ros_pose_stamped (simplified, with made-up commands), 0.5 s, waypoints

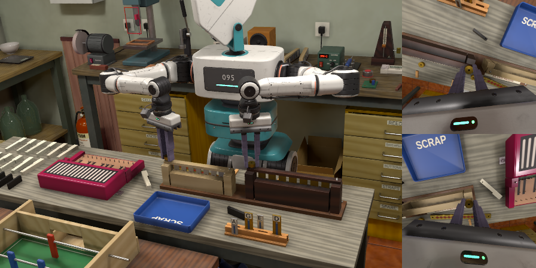R 424 -132 119, 0 0 -100, -33 -94 0, 24. L 423 181 139, 0 0 -100, 41 -91 0, 24. Base. Camera 1779 690 906, -81 -41 -41, -42 91 -8
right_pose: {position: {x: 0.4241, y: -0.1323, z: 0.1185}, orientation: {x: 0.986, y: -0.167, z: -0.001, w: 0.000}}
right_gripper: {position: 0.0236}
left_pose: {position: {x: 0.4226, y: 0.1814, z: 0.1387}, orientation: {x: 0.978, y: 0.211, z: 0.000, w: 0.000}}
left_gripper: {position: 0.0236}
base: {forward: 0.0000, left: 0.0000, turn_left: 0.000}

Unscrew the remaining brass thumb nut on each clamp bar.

right_pose: {position: {x: 0.4250, y: -0.1321, z: 0.1195}, orientation: {x: 0.928, y: 0.373, z: -0.001, w: 0.001}}
right_gripper: {position: 0.0000}
left_pose: {position: {x: 0.4226, y: 0.1814, z: 0.1386}, orientation: {x: 0.726, y: 0.688, z: 0.000, w: 0.001}}
left_gripper: {position: 0.0000}
base: {forward: -0.0002, left: 0.0000, turn_left: 0.000}
